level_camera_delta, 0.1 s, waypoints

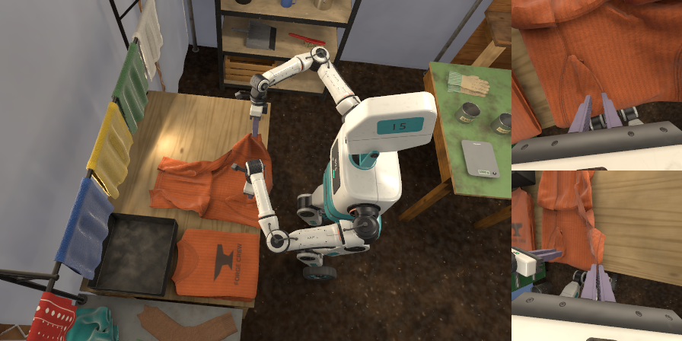R 70 1321 865, -3 94 -34, 15 34 93, 4. L 61 1450 621, 0 100 0, 27 0 96, 25. Base. Camera 2304, 5 89 45, 100 -6 0

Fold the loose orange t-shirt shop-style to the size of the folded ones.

R500500499500500500496 L499502500500500500500 B500500500
